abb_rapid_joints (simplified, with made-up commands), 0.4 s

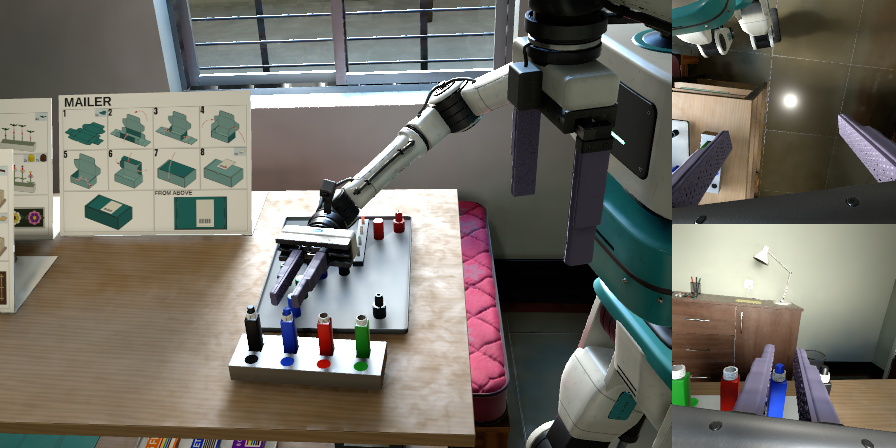R joints 42 49 -70 74 1 42 -123, 571 -134 905, 46 89 -4, 89 -46 -3, 24. L joints 153 48 -112 114 -43 99 -118, 311 208 1200, 0 0 -100, 0 100 0, 128. Torso joints 380. Base. Camera 599 831 1591, -10 -86 -51, -99 16 -7
T_ROB_R: MoveAbsJ [42.3,49.0,-70.1,74.5,1.0,42.4,-123.5], v10, fine, tool0;
T_ROB_R: g_MoveTo 23.9;
T_ROB_L: MoveAbsJ [152.7,48.1,-112.2,114.1,-43.1,99.1,-118.4], v10, fine, tool0;
T_ROB_L: g_MoveTo 128.0;
Set_torso [379.7];
Set_base [0.0,0.0,0.0];

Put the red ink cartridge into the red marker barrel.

T_ROB_R: MoveAbsJ [51.0,61.4,-78.8,89.8,-2.8,26.3,-104.9], v200, fine, tool0;
